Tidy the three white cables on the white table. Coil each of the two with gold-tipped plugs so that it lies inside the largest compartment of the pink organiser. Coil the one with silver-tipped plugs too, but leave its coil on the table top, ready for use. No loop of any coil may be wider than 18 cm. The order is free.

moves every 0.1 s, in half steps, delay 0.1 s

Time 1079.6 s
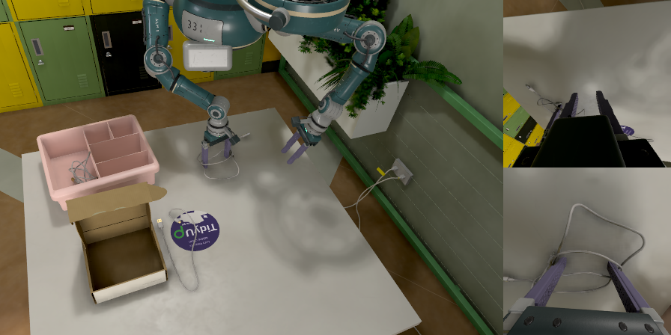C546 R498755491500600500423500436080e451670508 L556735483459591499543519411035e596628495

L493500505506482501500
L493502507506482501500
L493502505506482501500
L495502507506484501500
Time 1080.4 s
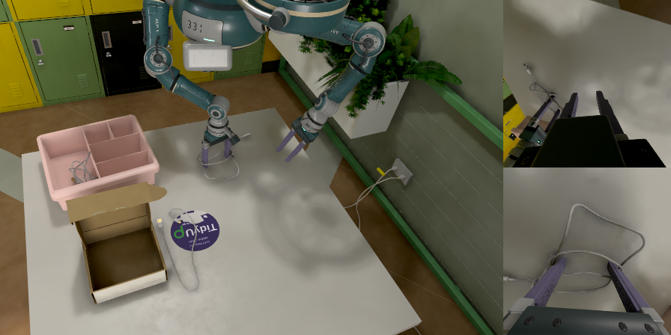C546 R498754491500600500423500436080e451670508 L553735486458591497565527429035e595628493

L487502517513464502500e493504485
L487502519514462501500e497506492
L485504519515460503500e498510498
L479504528521444506500
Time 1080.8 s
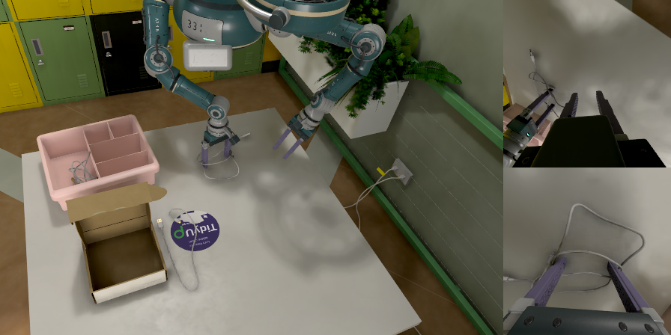C546 R498755491500600500423500436080e451669508 L551736489458591495579534449035e594629491

L473504542528426509500
L468506547532418510500
L466506549534414510500
L470506548534416510500
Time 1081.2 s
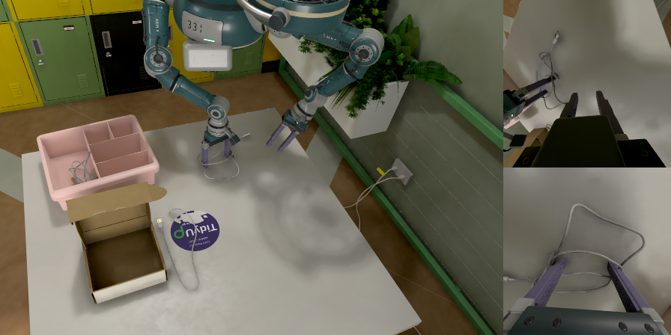C546 R498755491500600500423500436080e451670508 L545737497456590491590544500035e595634492

L470506548532414510500
L470508548533414512500
L470510548535416514500
L472512544534418516500
